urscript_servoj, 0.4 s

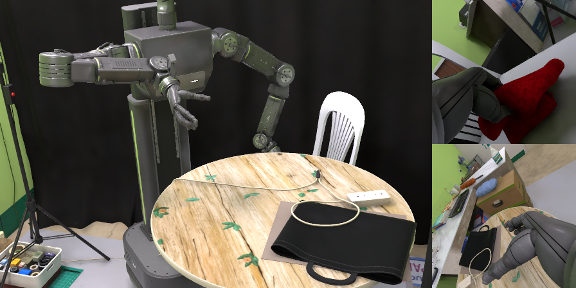R joints 110 53 -108 144 -147 78 14, 485 -107 1020, 68 67 -30, 55 -73 -39, 81, tips 13 -10 103, 18 89 104, 3 90 105, -11 90 102, -24 88 86. L joints 0 63 -90 86 -55 -63 146, 201 428 495, 20 20 -96, -94 -23 -25, 12, tips 11 -25 104, 19 -50 106, 3 -49 107, -11 -42 103, -24 -42 92. Torso joints 628. Camera 1682 -708 1530, -80 43 -42, 49 87 -4
servoj([1.9179, 0.9300, -1.8774, 2.5107, -2.5673, 1.3643, 0.2482]) # right
rq_move(0) # right
set_thumb([0.013, -0.010, 0.103]) # right
set_index([0.018, 0.089, 0.104]) # right
set_middle([0.003, 0.090, 0.105]) # right
set_ring([-0.011, 0.090, 0.102]) # right
set_little([-0.024, 0.088, 0.086]) # right
servoj([0.0016, 1.0939, -1.5717, 1.4975, -0.9535, -1.1037, 2.5456]) # left
rq_move(217) # left
set_thumb([0.011, -0.025, 0.104]) # left
set_index([0.019, -0.050, 0.106]) # left
set_middle([0.003, -0.049, 0.107]) # left
set_ring([-0.011, -0.042, 0.103]) # left
set_little([-0.024, -0.042, 0.092]) # left
set_torso([0.628])

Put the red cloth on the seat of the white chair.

servoj([1.9175, 0.9297, -1.8775, 2.5106, -2.5682, 1.3646, 0.2488]) # right
servoj([-0.0045, 1.0522, -1.5681, 1.4337, -0.9585, -1.0900, 2.5647]) # left
rq_move(253) # left
set_thumb([0.018, -0.065, 0.082]) # left
set_index([0.016, -0.026, 0.094]) # left
set_middle([0.004, -0.032, 0.099]) # left
set_ring([-0.010, -0.036, 0.099]) # left
set_little([-0.023, -0.042, 0.092]) # left
